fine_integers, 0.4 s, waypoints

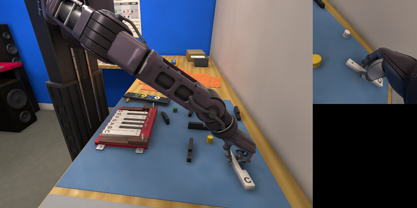R 646 -187 19, 0 0 -100, 94 35 0, 9, tips 13 28 104, 20 48 106, 5 49 105, -8 34 55, -18 33 49. Base. Camera 588 -589 374, -36 81 -46, 92 40 -2
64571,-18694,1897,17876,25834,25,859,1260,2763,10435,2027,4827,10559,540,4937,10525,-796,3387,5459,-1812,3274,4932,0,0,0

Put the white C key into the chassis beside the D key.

64098,-18774,5725,18494,25413,30,0,1454,4339,9877,1844,3992,10253,453,4246,10209,-792,3383,5115,-1696,3273,4689,21,-8,2
